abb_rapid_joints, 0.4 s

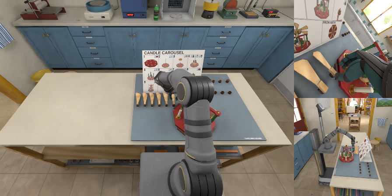R joints -3 43 10 88 -48 66 122, 523 -21 76, -5 0 -100, 7 -100 -1, 22, tips 13 22 104, 20 57 105, 5 56 105. Torso joints 576. Base. Head 0 52. Camera 16 159 721, 62 0 -78, 0 -100 0
MoveAbsJ [-3.2,43.5,9.6,88.2,-47.7,66.0,122.4], vmax, fine, tool0;
g_MoveTo 22.3;
Set_thumb [13.0,22.0,104.4];
Set_index [19.7,57.1,105.2];
Set_middle [5.3,56.5,105.3];
Set_torso [575.6];
Set_base [0.0,0.0,0.0];
Set_head [0.1,51.6];

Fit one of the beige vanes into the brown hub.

MoveAbsJ [-3.7,46.8,8.5,85.4,-46.8,67.0,125.5], vmax, fine, tool0;
g_MoveTo 22.1;
Set_thumb [12.9,22.1,104.4];
Set_index [20.2,57.9,105.3];
Set_middle [5.4,56.4,105.3];
Set_base [0.0,0.1,0.0];
Set_head [0.0,51.6];
